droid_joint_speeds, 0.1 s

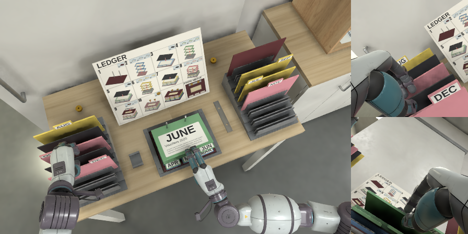R joints 67 36 -70 112 -61 -63 94, 773 -18 73, 94 6 -34, 33 8 94, 3, tips 21 45 155, 27 69 154, 5 68 153. L joints 82 56 -40 102 42 -64 36, 869 363 201, 34 -1 -94, -94 0 -34, 13, tips 21 -41 153, 33 -75 154, 9 -75 155. Torso joints 425. Base. Camera 539 124 1114, 35 -13 -93, -36 -93 -1

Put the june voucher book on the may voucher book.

[-0.06, 0.05, -0.04, 0.14, -0.04, -0.09, -0.04, 0.91, 0.000, -0.039, 0.000, 0.017, 0.033, 0.009, 0.010, 0.032, 0.010, -0.09, 0.00, -0.02, -0.03, -0.05, 0.10, 0.02, 0.89, 0.000, 0.000, 0.000, 0.000, 0.000, 0.000, 0.000, 0.000, 0.000, 0.003, 0.000, 0.000, 0.00]
